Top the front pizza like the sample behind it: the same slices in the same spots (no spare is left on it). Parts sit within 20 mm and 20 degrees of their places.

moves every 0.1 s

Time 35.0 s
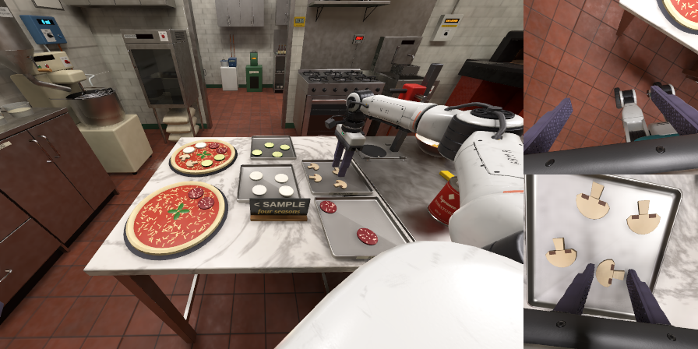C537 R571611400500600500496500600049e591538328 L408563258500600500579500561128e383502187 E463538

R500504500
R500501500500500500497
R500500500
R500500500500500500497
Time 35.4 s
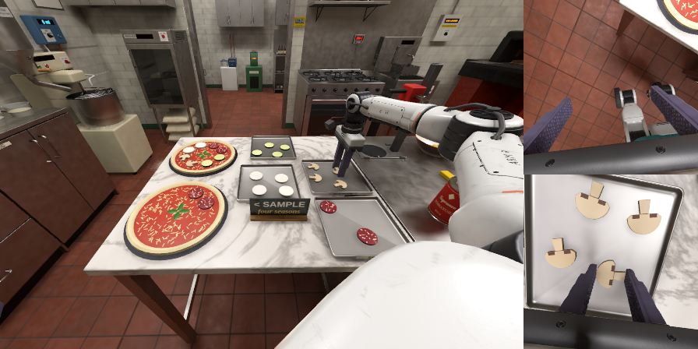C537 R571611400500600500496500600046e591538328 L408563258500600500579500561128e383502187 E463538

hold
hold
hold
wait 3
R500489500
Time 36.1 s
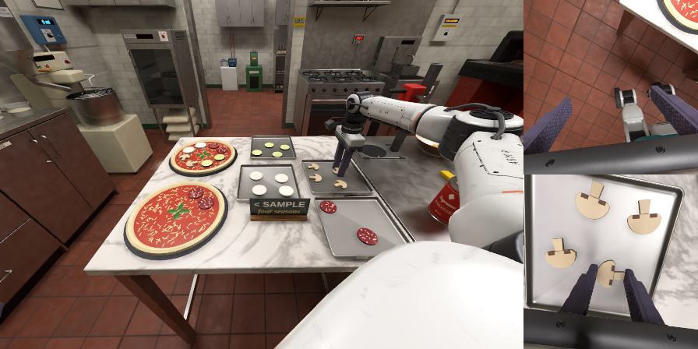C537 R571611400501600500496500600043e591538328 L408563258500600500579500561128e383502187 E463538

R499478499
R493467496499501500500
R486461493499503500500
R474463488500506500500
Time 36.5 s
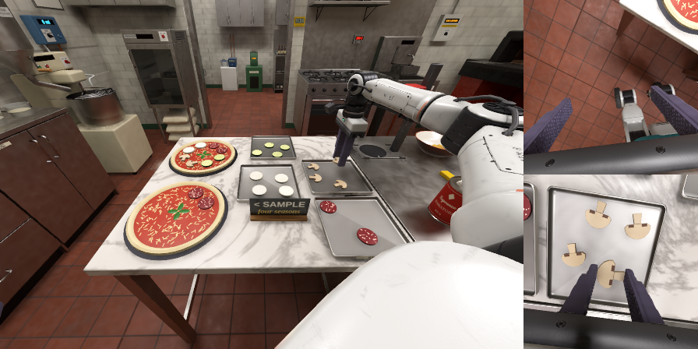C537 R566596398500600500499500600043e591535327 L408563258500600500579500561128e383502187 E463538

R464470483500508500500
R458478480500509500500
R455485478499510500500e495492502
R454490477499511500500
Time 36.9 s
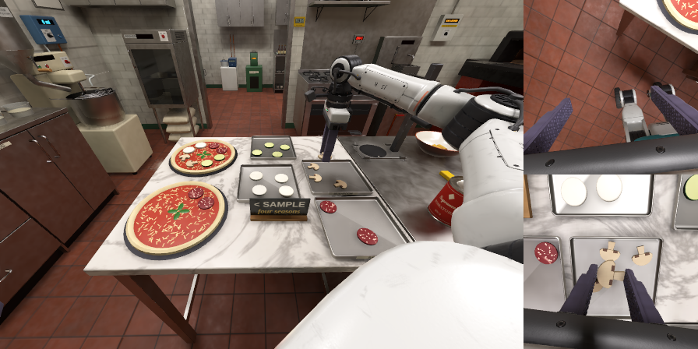C537 R550587390500600500511500599043e590532328 L408563258500600500579500561128e383502187 E463538

R453493477500511501500
R452496476499510501500
R452498477499511501500
R452500477499511500500
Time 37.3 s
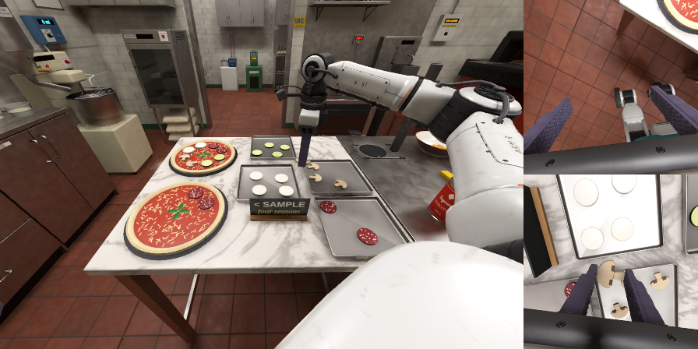C537 R526585378500600500530500595043e585530331 L408563258500600500579500561128e383502187 E463538

R453500477500511500500e479492510
R453500476500511501500e478490509
R452500476500511501500
R452500477499511501500
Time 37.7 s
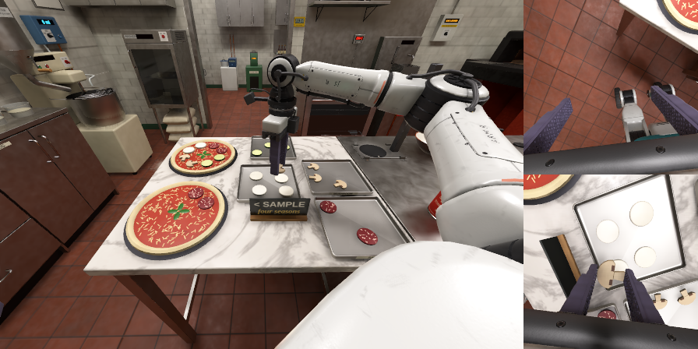C537 R505585367500600500545500589043e574526335 L408563258500600500579500561128e383502187 E463538

R452499478500510501500
R453500477500510500500
R453500476500511500500
R452500477500511501500
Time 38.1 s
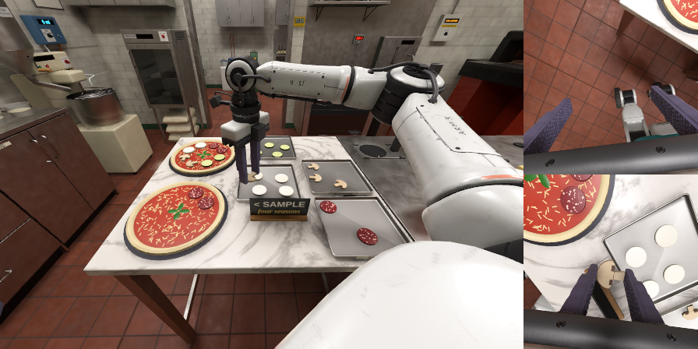C537 R484585357501600500559499581043e558524339 L408563258500600500579500561128e383502187 E463538

R452500477500511501500e460491502
R453500477500511500500
R453499478500511501500
R453500477500510501500
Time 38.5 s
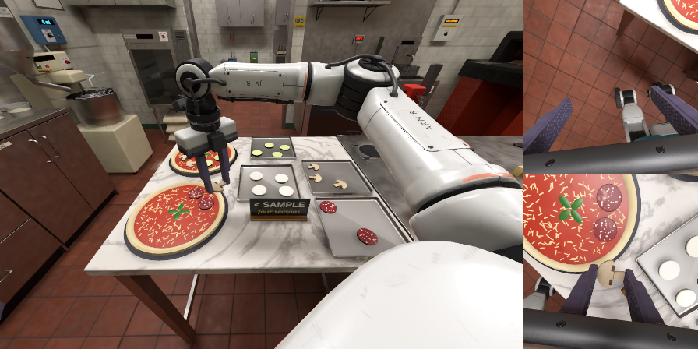C537 R462585347500600500572500569043e539521339 L408563258500600500579500561128e383502187 E463538

R453500477500510501500
R452501477500511500500
R453504477500511500500
R453508477500510501500
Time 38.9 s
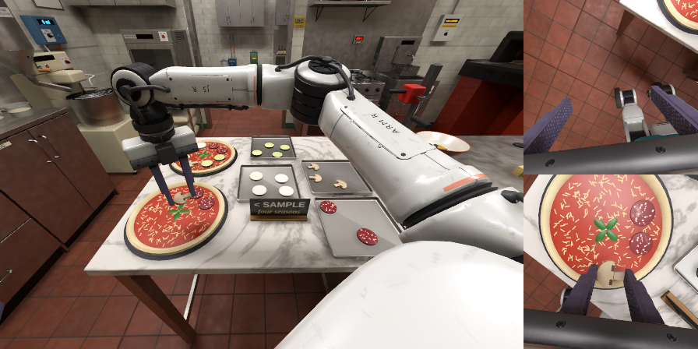C537 R441586336501600500583500556043e518521334 L408563258500600500579500561128e383502187 E463538

R455513479500510501500
R461520482500509501500
R469527485501507501500
R481526491
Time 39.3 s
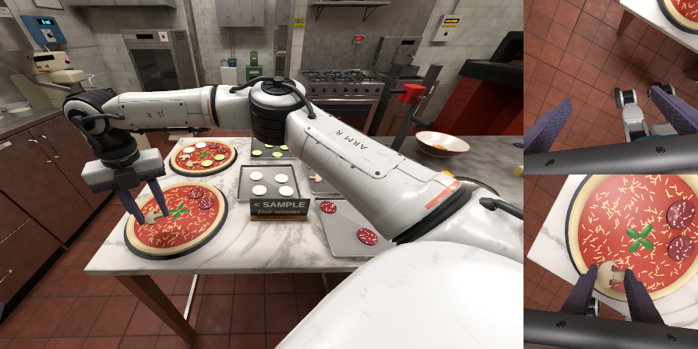C537 R427595329501600500589500546043e501526326 L408563258500600500579500561128e383502187 E463538

R492521496500501501500
R498512500
hold
hold
hold
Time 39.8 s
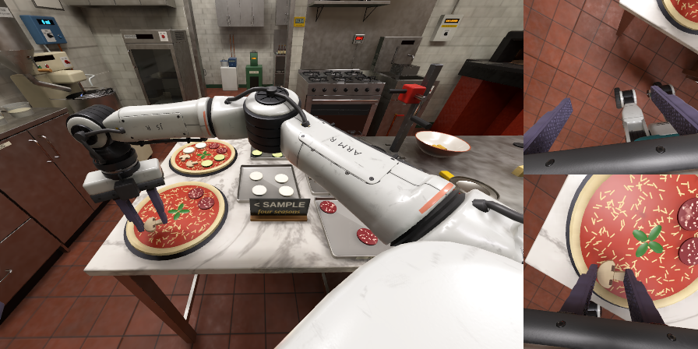C537 R424600328500600500589500546043e500529325 L408563258500600500579500561128e383502187 E463538

R500508501
R499516501
R499518501
R500514500
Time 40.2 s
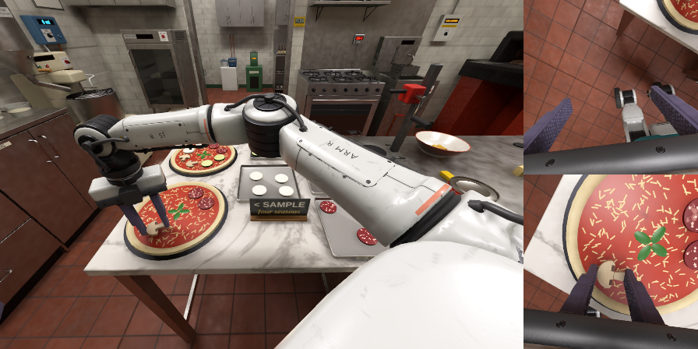C537 R424606328500600500589500546043e499532325 L408563258500600500579500561128e383502187 E463538

R501511499
R500507500501500500509
hold
hold
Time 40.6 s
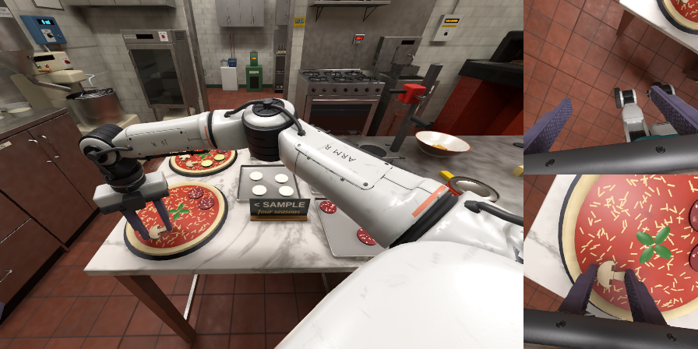C537 R424609328500600500589500546047e499533325 L408563258500600500579500561128e383502187 E463538

hold
hold
hold
R500493500
R500484500
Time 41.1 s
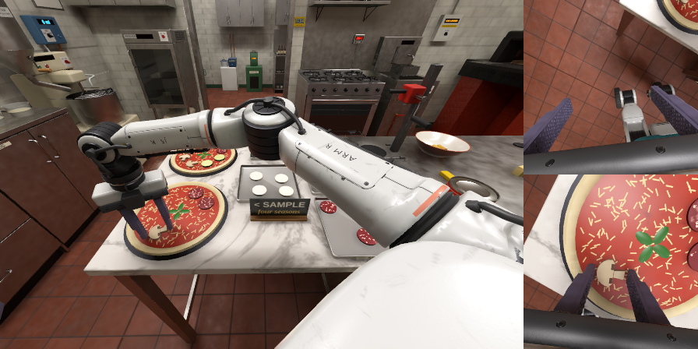C537 R424607328500600500589500546052e499533325 L408563258500600500579500561128e383502187 E463538

R500475500
R500470500
R500466500
R500465500
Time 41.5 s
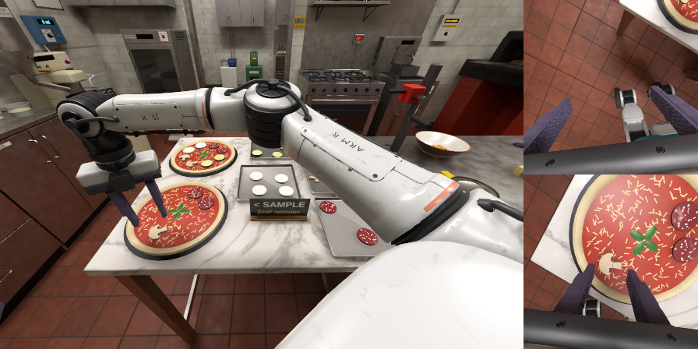C537 R424595328500600500589500546052e500526324 L408563258500600500579500561128e383502187 E463538

R500470499
R500478499
R500489500
hold
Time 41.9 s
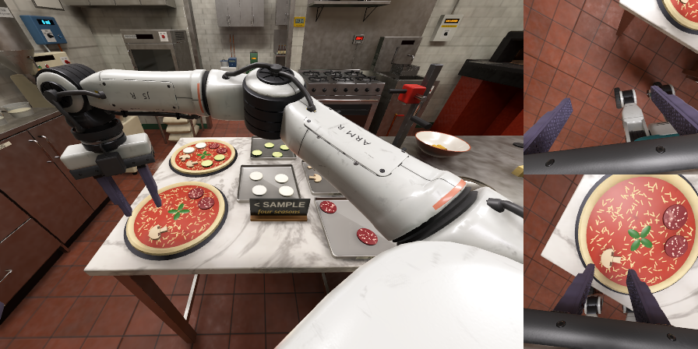C537 R424585328500600500589500546052e499522323 L408563258500600500579500561128e383502187 E463538

R500500500
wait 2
B500500504
B500500508
B500500507
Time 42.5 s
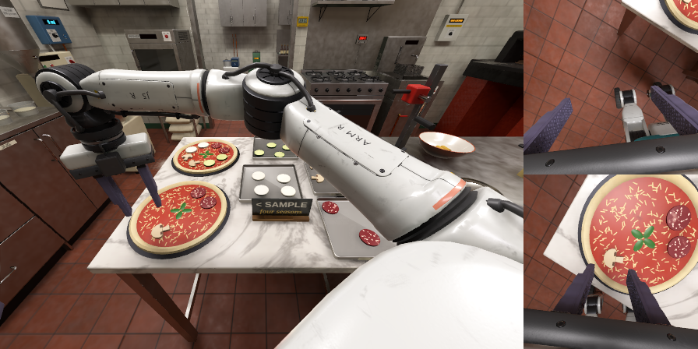C537 R424585328500600500589500546052e500522323 L408563258500600500579500561128e383502188 E463538

B505500505
B518500509
B533500516
B545501522
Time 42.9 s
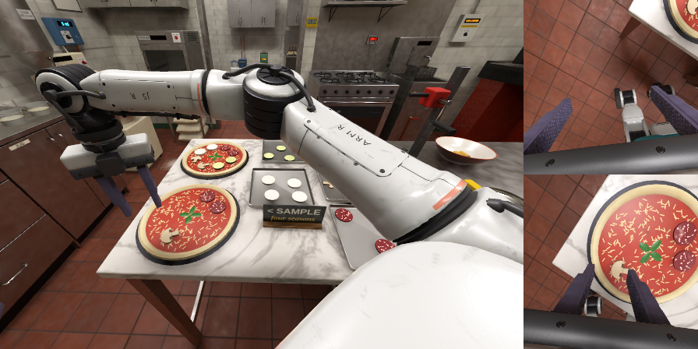C537 R424585328500600501589500546052e501522321 L408563258500600500579500561128e384502187 E463538

B551501525
B549501524
B540501520
B526501513
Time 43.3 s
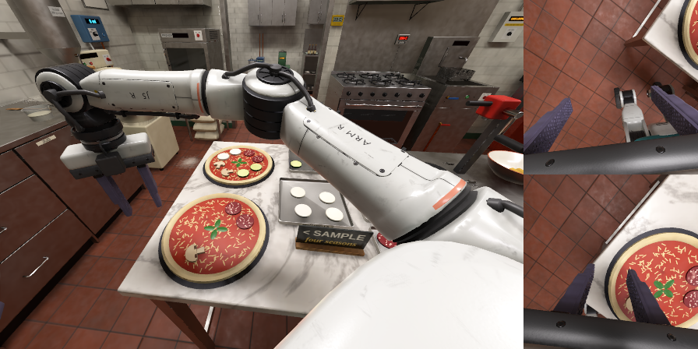C538 R424585328500600500589500546052e501522321 L408563258500600500579500561128e384502186 E463538

hold
hold
hold
hold
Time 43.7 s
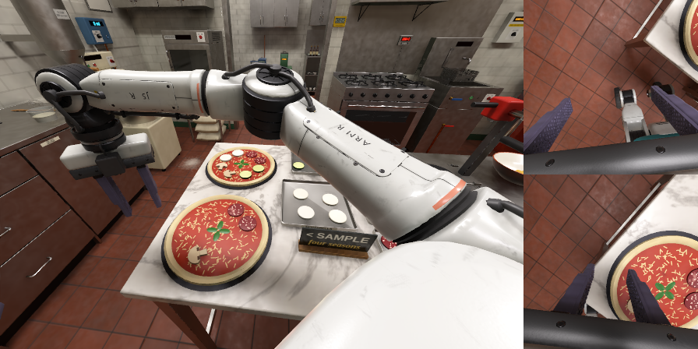C537 R424585328500600500589500546052e499522323 L408563258500600500579500561128e383502188 E463538

hold
hold
hold
R510501501500501500505
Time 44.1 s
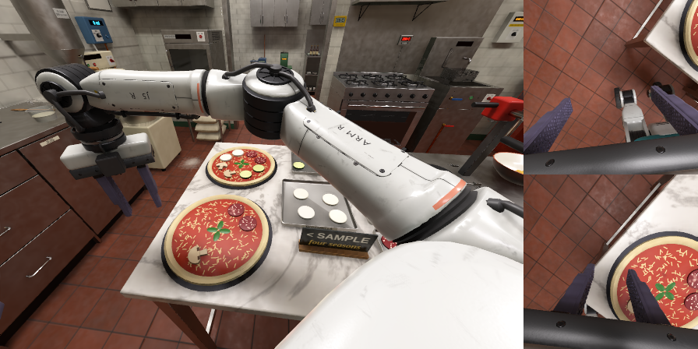C537 R424585328500600500589500546052e499522323 L408563258500600500579500561128e383502187 E463538

R521503502
R534505504500501500500
R543506504500502500500
R548506504499503500500
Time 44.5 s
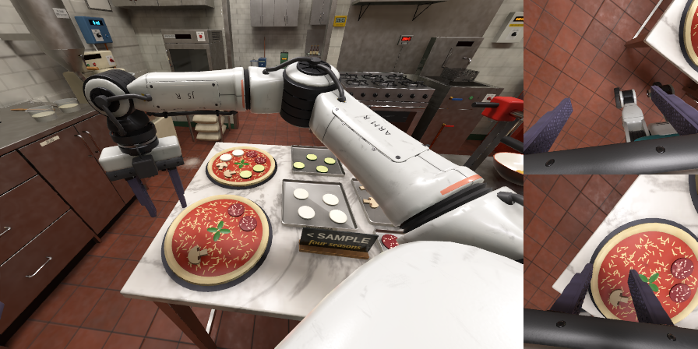C537 R441588329499600501590500543057e514521332 L408563258500600500579500561128e383502187 E463538

R551506505499503500495
R552506505499502499500
R552506505499502499500
R552506505500503499500
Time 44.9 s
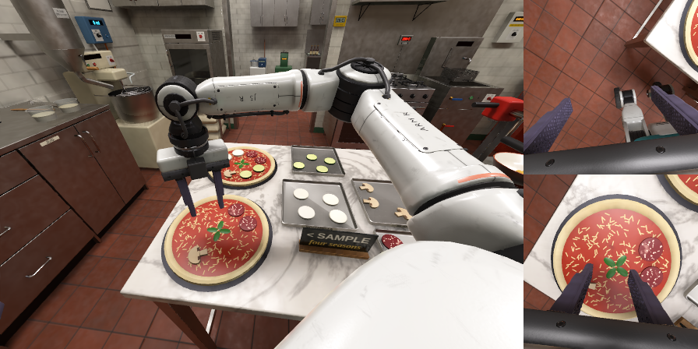C537 R464590332499600500592501540053e536522339 L408563258500600500579500561128e383502187 E463538

R552506505500503499500
R552506505499503499500
R552505505499503499500
R552505505500502499500e549506492
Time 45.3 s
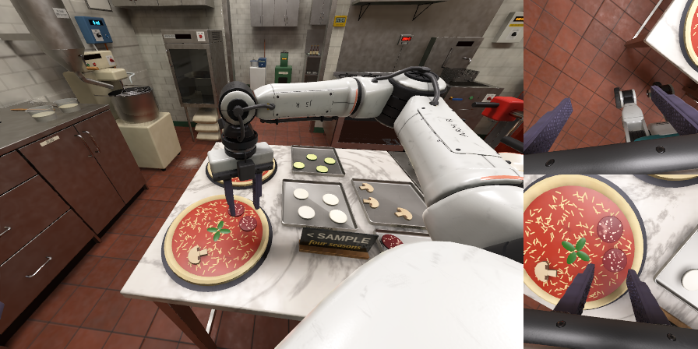C537 R487593334499600500594501535052e560525339 L408563258500600500579500561128e383502187 E463538

R552505505500502499500e549507488
R552505505500503499500e550510484
R552504505500503499500
R552504505499502499500
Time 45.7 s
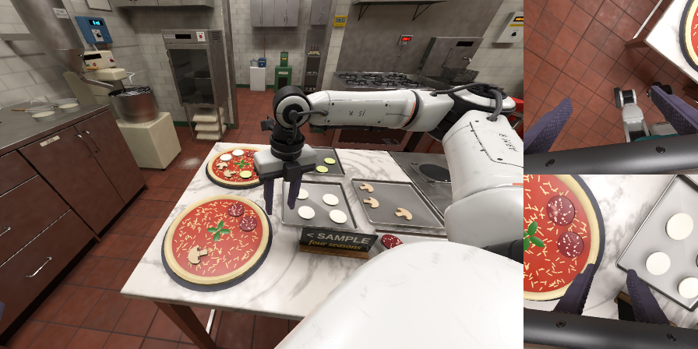C537 R507595336499600501595501532052e583529332 L408563258500600500579500561128e383502187 E463538

R552503506499503499500
R551503508500503499500
R551503509500502499500
R551503508500502499500
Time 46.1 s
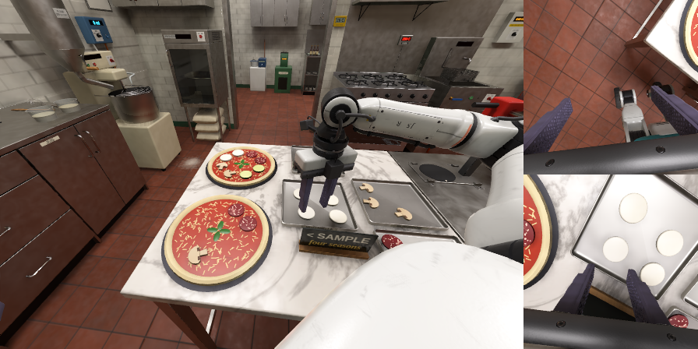C537 R533596340499600500596501528052e602538318 L408563258500600500579500561128e383502187 E463538

R551503506500503499500
R552503503500503499500e527521461
R552502501500503499500e524522460
R551502501500503499500
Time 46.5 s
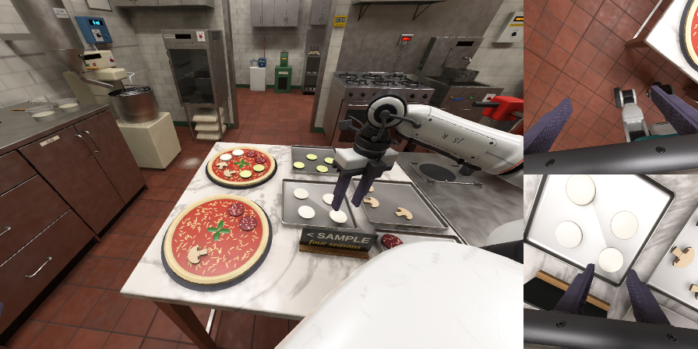C537 R556597341499600500597501524052e615547300 L408563258500600500579500561128e383502187 E463538

R552502503500502499500e515507464
R552502505500502499500e513496466
R552501505500503499500e512487467
R552500506500503499500e509484472
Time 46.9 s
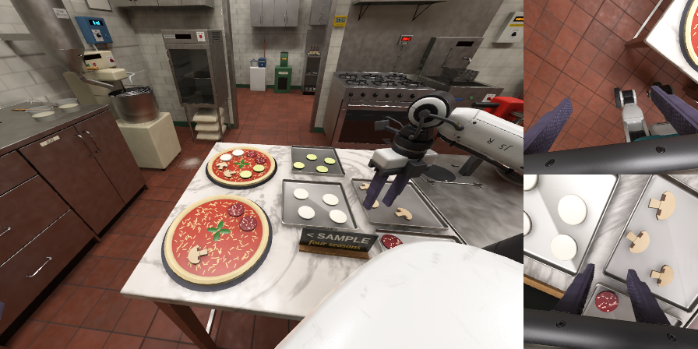C537 R580598343499600500598501520052e621547284 L408563258500600500579500561128e383502187 E463538

R552500506500503499500e506490477
R549501505
R544503504501502499500
R531507503501502499500
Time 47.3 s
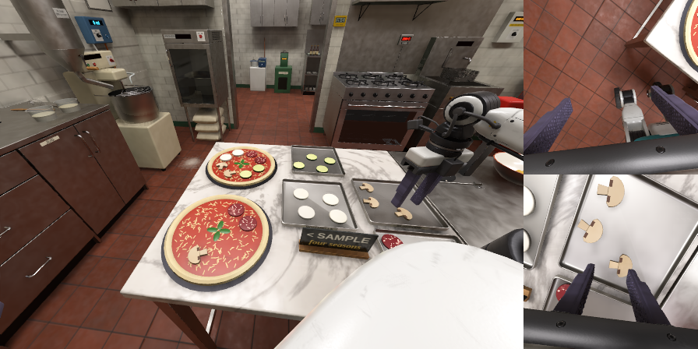C537 R600599346500600500599500516052e623544275 L408563258500600500579500561128e383502187 E463538

R518511502
R508508501
hold
R500500500500501500500
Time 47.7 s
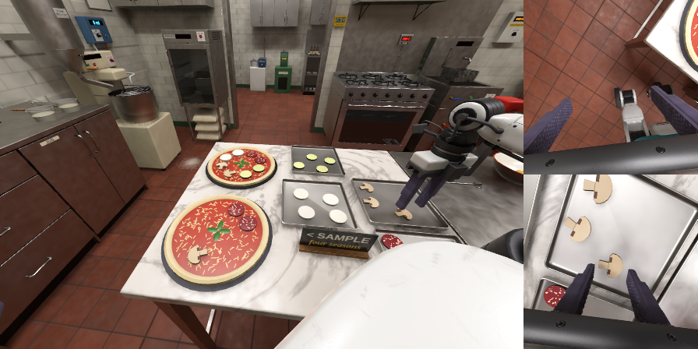C537 R603601346500600500599500516052e623544274 L408563258500600500579500561128e383502187 E463538

hold
R500502500
R500509501
R500517501500501500500
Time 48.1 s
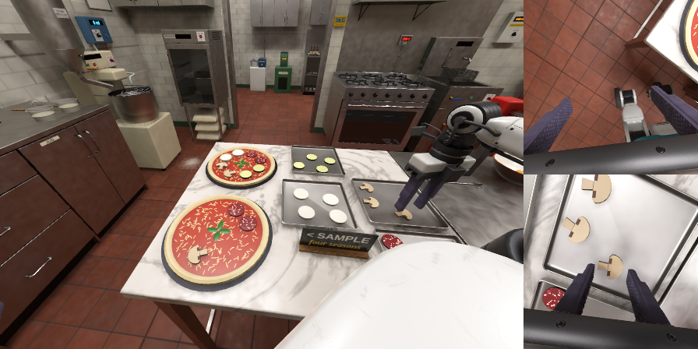C537 R603604346500600500599500515052e623544274 L408563258500600500579500561128e383502187 E463538

R500519501e500503499
R500517500500501500497e500506498
R499512500500500500496
R500508500
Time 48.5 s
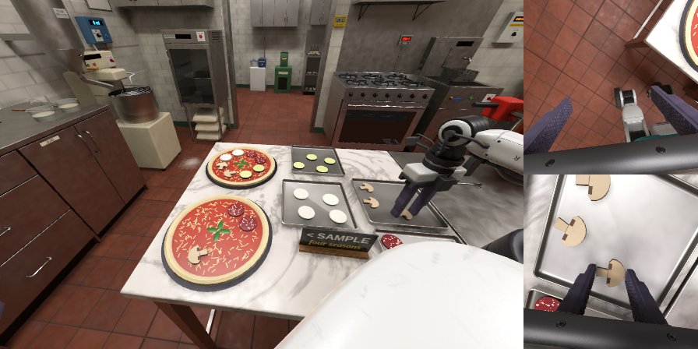C537 R603611346500600500599500514048e623545274 L408563258500600500579500561128e383502187 E463538

R500504500500500500497
hold
R500500500500500500497
hold
hold
